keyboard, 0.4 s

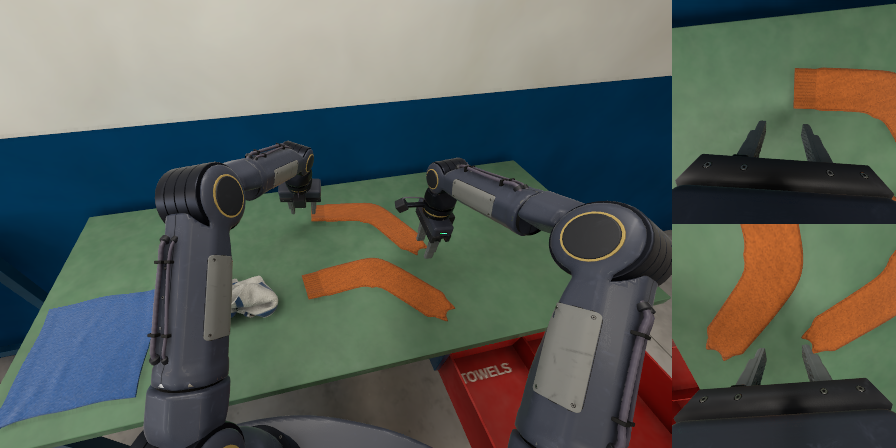R 234 592 506, 0 100 0, -13 0 99, 51. L -98 597 651, -1 96 26, 100 1 2, 50. Base. Camera 1502, 0 71 70, 100 0 0

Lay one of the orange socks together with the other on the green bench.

R> d14 f30 w56 q26 x7 L> d21 f25 w64 i4 q3 x6
